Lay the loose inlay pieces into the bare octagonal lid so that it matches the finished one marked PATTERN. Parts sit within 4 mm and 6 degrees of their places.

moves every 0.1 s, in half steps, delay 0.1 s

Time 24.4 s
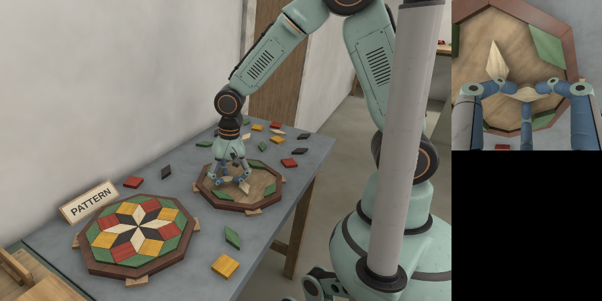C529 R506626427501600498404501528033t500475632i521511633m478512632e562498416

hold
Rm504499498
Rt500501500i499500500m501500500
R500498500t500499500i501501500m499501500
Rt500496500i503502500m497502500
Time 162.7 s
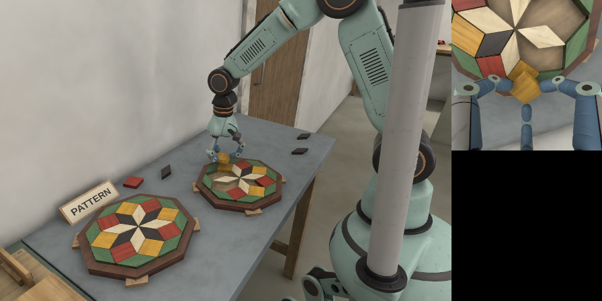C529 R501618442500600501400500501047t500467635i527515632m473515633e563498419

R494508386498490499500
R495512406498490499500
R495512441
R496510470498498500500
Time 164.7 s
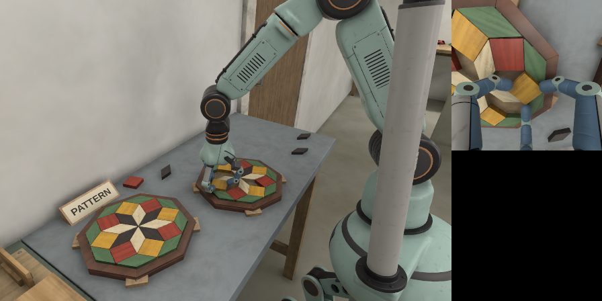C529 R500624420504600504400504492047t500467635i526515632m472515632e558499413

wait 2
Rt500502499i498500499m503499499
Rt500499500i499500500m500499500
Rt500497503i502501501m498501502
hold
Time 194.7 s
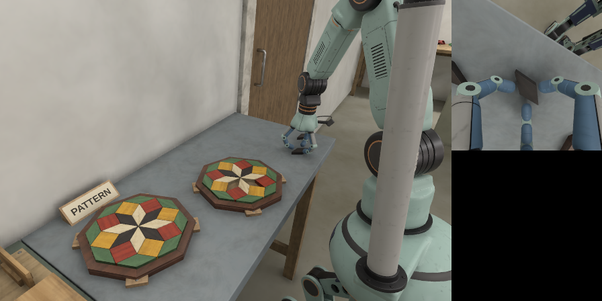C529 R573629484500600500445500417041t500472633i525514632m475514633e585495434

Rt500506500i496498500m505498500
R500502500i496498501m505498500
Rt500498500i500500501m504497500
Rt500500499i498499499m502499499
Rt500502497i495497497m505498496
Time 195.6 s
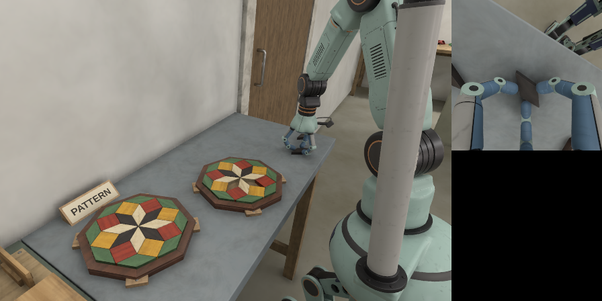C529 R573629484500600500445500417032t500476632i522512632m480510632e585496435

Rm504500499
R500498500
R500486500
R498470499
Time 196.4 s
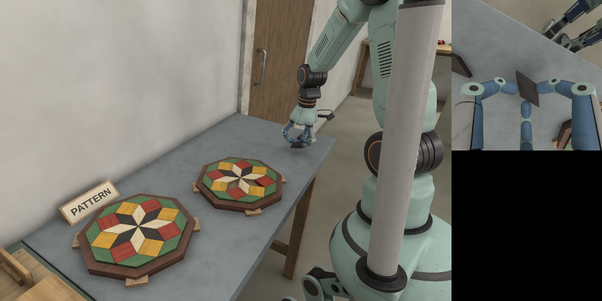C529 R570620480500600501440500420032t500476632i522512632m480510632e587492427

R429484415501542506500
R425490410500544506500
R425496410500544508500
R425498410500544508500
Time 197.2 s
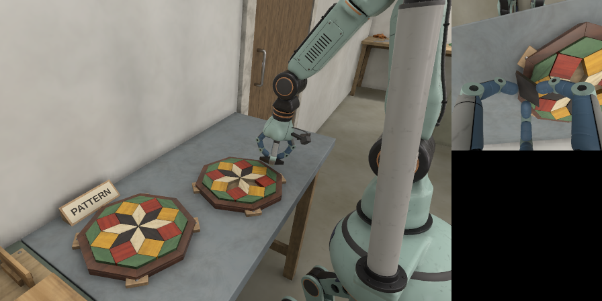C529 R539617443492600506404494472032t500476632i522512632m480510632e590487410

R434510420496536507500
R446514435496530507500
R465514459498520507500
R482512478499510504500
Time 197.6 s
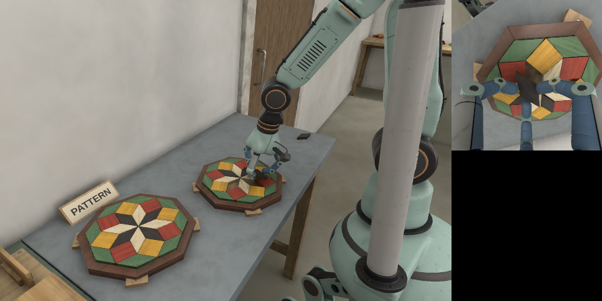C529 R527619428489599507401490497032t500476632i522513633m480511632e586488410

R494506491499504502500
hold
hold
hold
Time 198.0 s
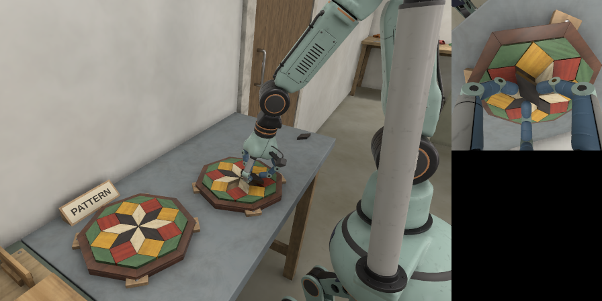C529 R525620426488599507401488500032t500476632i522513633m480511632e584488410

Ri494496496
hold
hold
R502502500501500506500
R502506500502502510500
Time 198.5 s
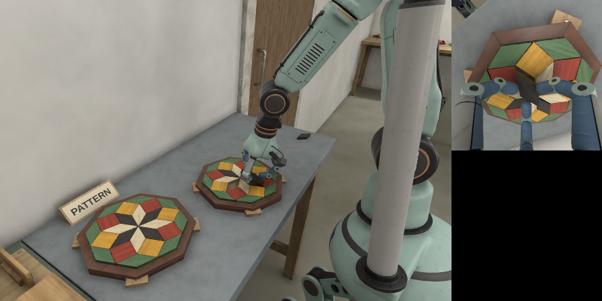C529 R525620426488599507401488500032t500476632i522513632m480511632e584488410

R502510500502502508500
R502514500
R504510499
R504504499498500499500
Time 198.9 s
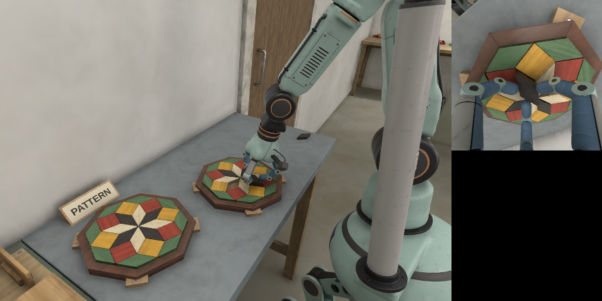C529 R526622426483598509401483501032t500476632i522512632m480511632e584488410

R502502501493500487500
R499506502486500477500
R494508501489498482500
R498510499496498493500t500501500i496498498m501501500
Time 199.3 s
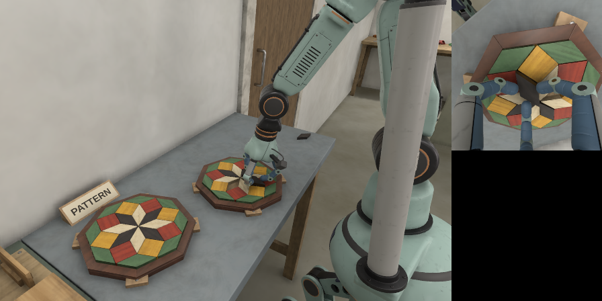C529 R526623426494600502400494502032t500476632i522512632m480511632e578490413

hold
R500502500
Rt500500499i495497497
hold
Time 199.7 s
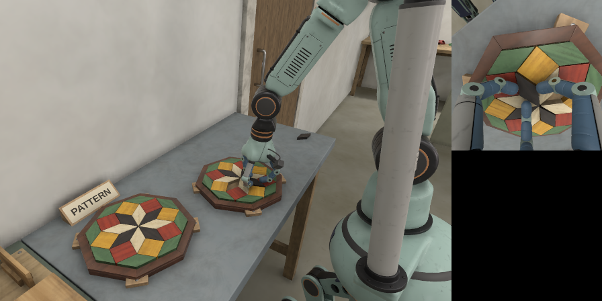C529 R526624426495600501400495501033t500476632i522513632m480511633e577491413

Ri496498498
Rt500501500i499500500m501500500
Rt500500501i501501501m499500500
Rt500497501i503502501m497502500
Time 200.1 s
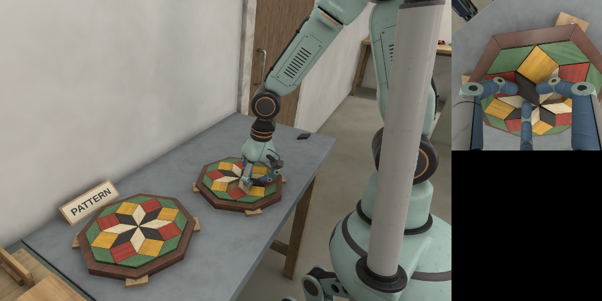C529 R526624426495600501400495501033t500476632i522512632m479511633e577491413

Rt500496500i504502500
Ri502501500m496502500
Rt500498500
Rm499501500
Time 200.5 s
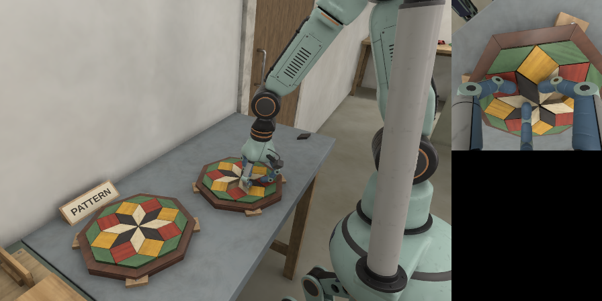C529 R526624426495600501400495501040t500472632i525514632m476513633e577491413

R500498500
R500492500
R500484500
R502476500
R502474500
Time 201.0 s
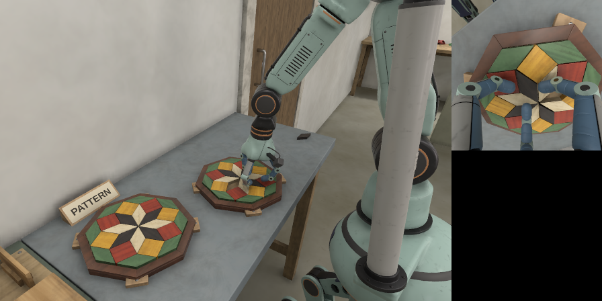C529 R526622426495600501400495501041t500471633i525514632m475514633e580489412

R500482500
hold
hold
hold
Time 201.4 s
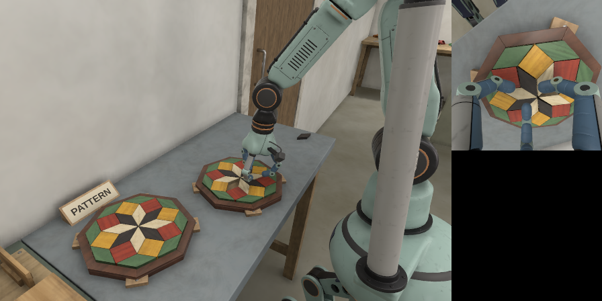C529 R526619426495600501400495501041t500471633i525514632m475514633e582489411

R507498511t500497500i503502500m497502500
R518498529
R538498559t500497500
R556498583500500498500
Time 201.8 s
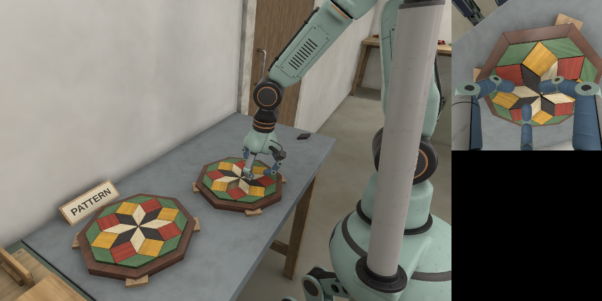C529 R528619429495600501400495501046t500469633i527515633m474515633e583489411

R566500597500498498500
R569500602501498498500
R570500604501498496500
R570500604501498496500
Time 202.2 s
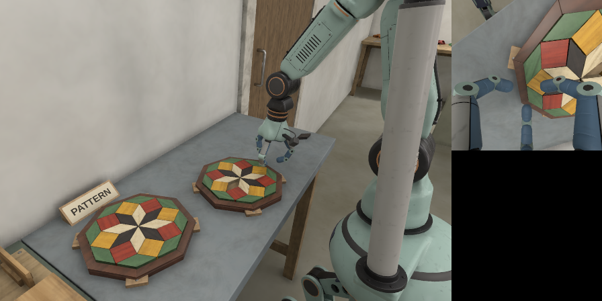C529 R541619448495600500400495500048t500468633i528516633m472516633e586488413

R570500604
R570500604503498497500
R569500602503496495500
R572500604
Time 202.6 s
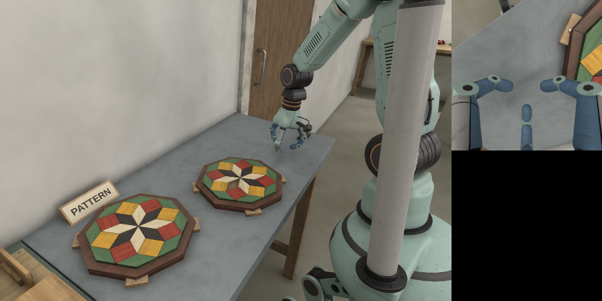C529 R555618470497600500400497499048t500468633i528516633m472516633e586490420

R570502604501498496500
R570502604
R569508602
R567516601501498498500
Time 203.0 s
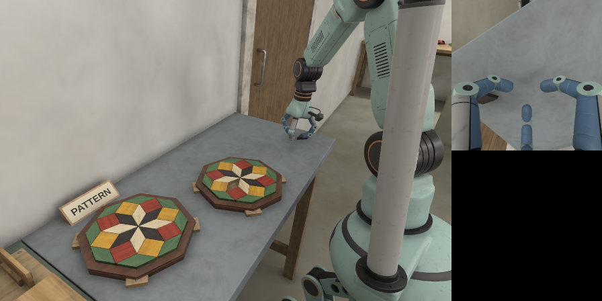C529 R572619495498600500400498497048t500468633i528516633m472516633e587496436

R560526590
R547530573501498496500
R531530548
R517526525
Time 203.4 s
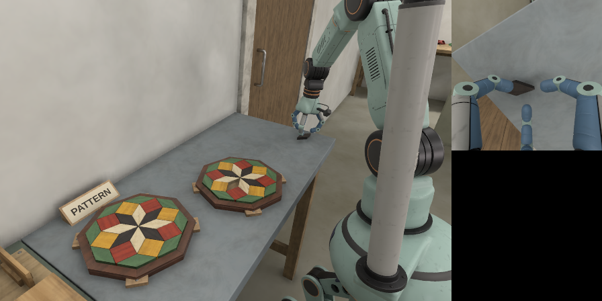C529 R583623511500600499400500496048t500468633i528516633m472516633e588502447

R506516509
hold
hold
hold
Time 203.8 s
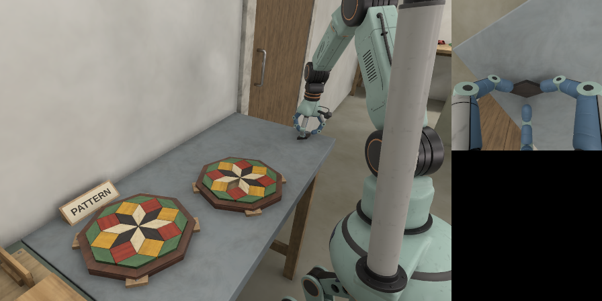C529 R585627514500600500400500495048t500468633i528516633m472516633e589505451

hold
R500508500t500505500i496498500m504498499
R500514500
R500514500t500504500i496498500m505497500
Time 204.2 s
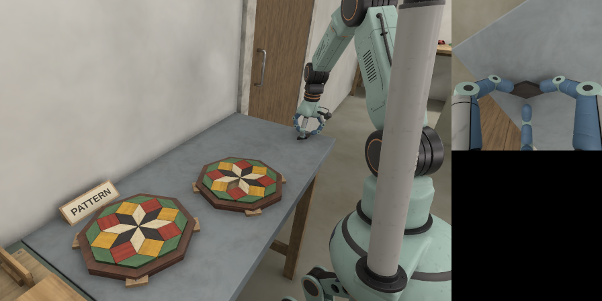C529 R585628514500600500400500495044t500470633i526515633m474515633e589505451

R500510500t500506500i496497500m504497500
Ri496497500m504498500
Rt500505500i496498500m504497500
Rt500498500i496498500m500499500
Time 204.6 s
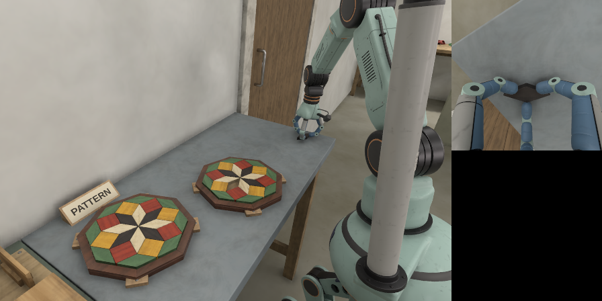C529 R585630514500600500400500495034t500476633i522512633m478513633e588506453

Rt500499499i498500499m502499499
Rt500502498i496498497m505497497
Rt500503498i495498497
hold
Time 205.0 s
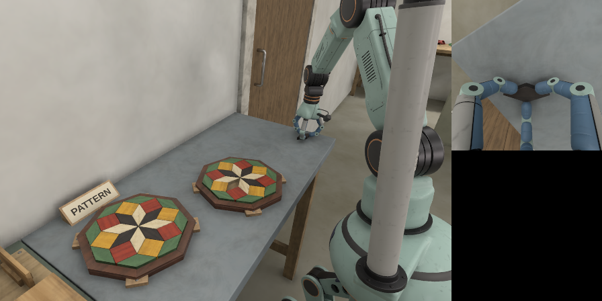C529 R585629514500600500400500495033t500475632i521511632m478512632e588506453

Ri496499498
hold
hold
R500486500
R498468499
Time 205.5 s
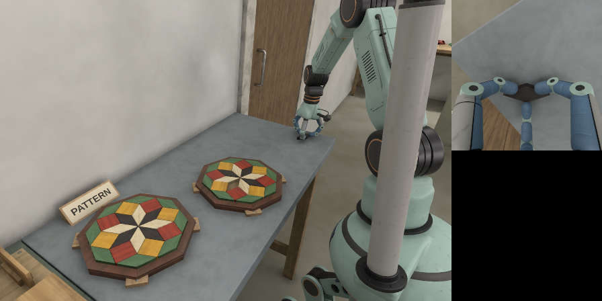C529 R585629514500600500400500495033t500475632i521511632m478512632e588506453

R491456488500498500500
R479454472502494500500
R453462444502492500500
R431474414501488498500
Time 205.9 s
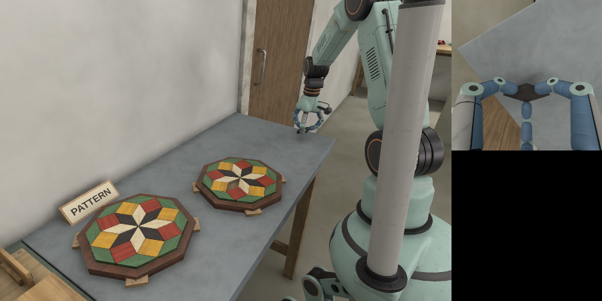C529 R581620510501600501400501493033t500475632i521511632m478512633e588501446

R419484399503486497500
R415490394503486497500
R415496392501486498500i496500499m505496497
R415500392501484498500
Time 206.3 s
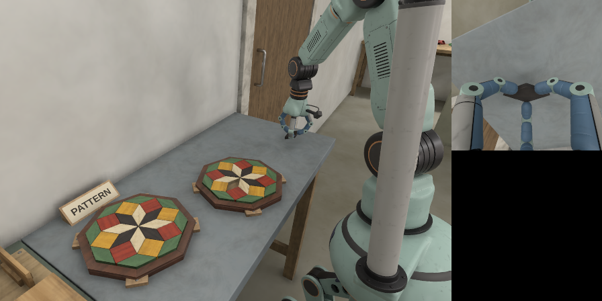C529 R564617488503600504402504483033t500475632i521511632m478512633e585494430

R415500394501484498500
R413500392502486500500
R412502390502486500500
R412502390500484498500
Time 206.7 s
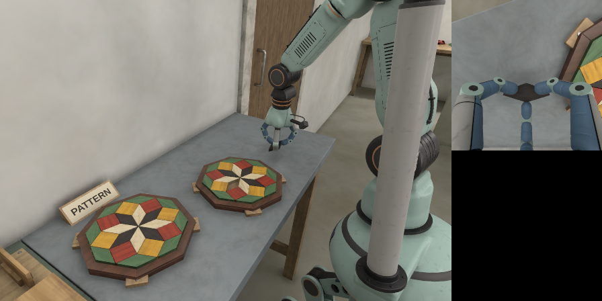C529 R546617465505600507404507472033t500475632i520511632m478512633e584490419

R413500392500484498500
R415502392501486498500
R412504390501486498500
R415508394500486498500
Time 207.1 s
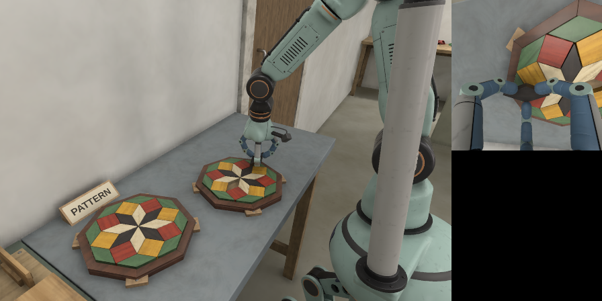C529 R528617442506599510408510462033t500475632i520511632m478512633e580490414

R424512406500488498500
R440514425500490498500
R460514450500492498500
R479510474
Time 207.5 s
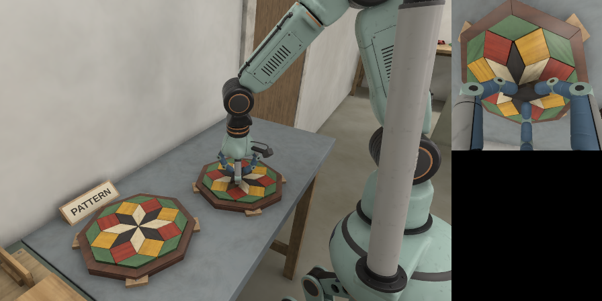C529 R514619424508599512412513454033t500475632i520511632m478512633e569493412

R491506490
Ri496501499
hold
hold
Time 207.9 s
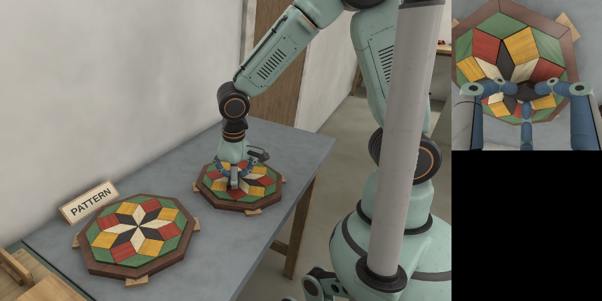C529 R512620422508599512413513453033t500476632i520511632m478512633e566494411

hold
R500502502500498500500t500502499i497501499m505497497
R502504501502498500500t500501500i498501499m504497498
R502510500
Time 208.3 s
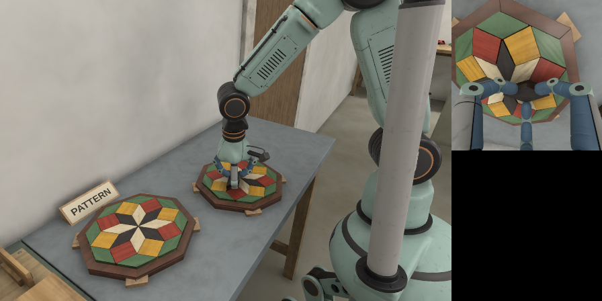C529 R512621422508599512413513452033t500476632i520511632m478512633e566494411

R500514498502500500500
R497510497m505497497
R496504493499500502500
R499502496485498508500
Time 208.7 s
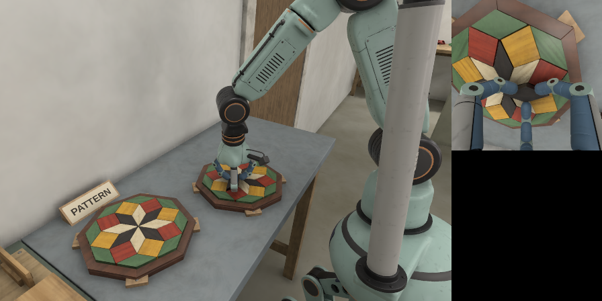C529 R512623421508599513413513453033t500475633i520512632m478512632e564495411

R503504503477498514500
R501508506483500513500
R500510502
R500508498
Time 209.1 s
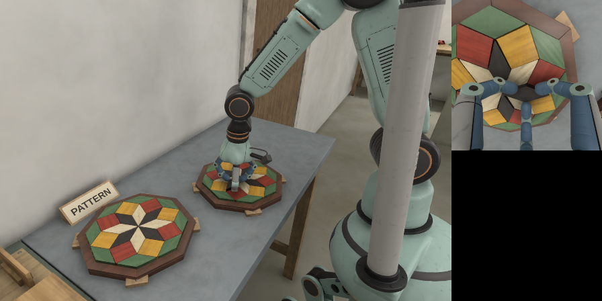C529 R512624421500600501413501451033t500475633i520512632m478512632e567494413

hold
hold
hold
Ri499500500m503499499
Rt500501500i499500500m501500500
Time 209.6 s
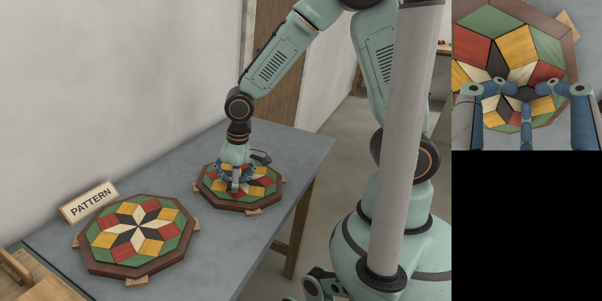C529 R512625421500600501413501451033t500475633i520512632m478512632e566495413

Rt500498500i502501500m498501500
Rt500495500i504502500m496502500
Rt500492500i507504500m494504501
Rt500494500m496503500
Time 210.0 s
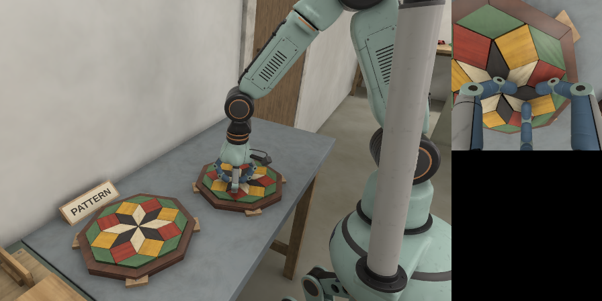C529 R512625421500600502413501451036t500473633i521512632m477513632e566495413

Rt500497500
Ri502501500
R500496500
R500488500
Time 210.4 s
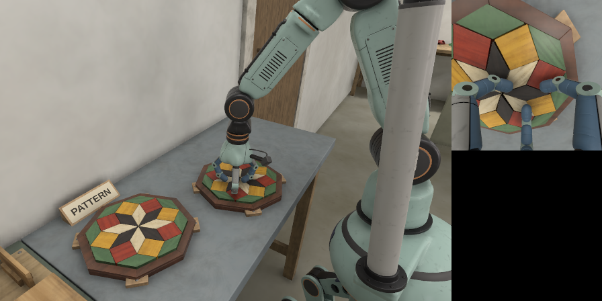C529 R512625421500600502413501451048t500468633i527516633m473515633e566495413

R500480500
R500474500
R500476500
hold
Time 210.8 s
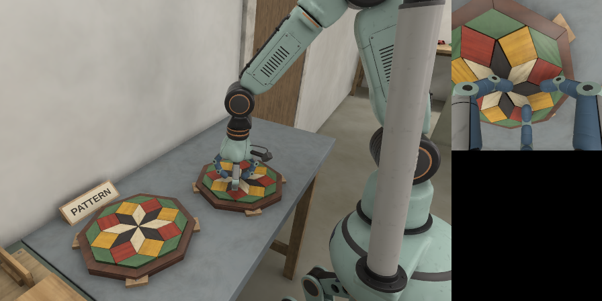C529 R512621421500600502413501451048t500468633i527516633m473516633e569493412

hold
hold
R506466500t500497506i511506514m489506514
R516430500t500482514i516509513m484510513
